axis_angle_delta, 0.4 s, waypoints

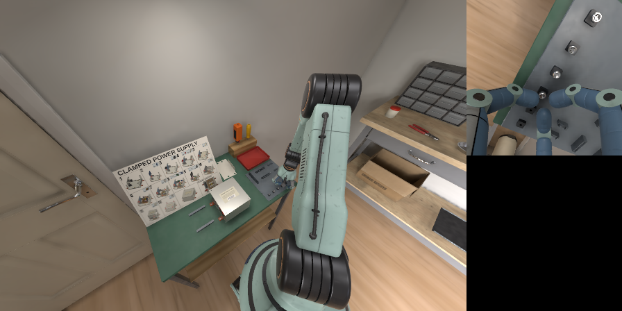R 273 -333 25, 0 0 -100, 100 0 0, 14, tips 0 -15 133, 13 7 132, -13 7 133. Base. Camera 35 164 769, 56 -39 -73, -57 -82 0

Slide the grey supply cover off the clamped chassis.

position: 0.8 0.9 3.1; rotation: 0.72 0.60 -0.34 0.1; gripper: 1.5; thumb: 0.0 0.0 0.0; index: 0.0 0.0 0.0; middle: 0.0 0.0 0.0
base: 0.0 0.0 0.0
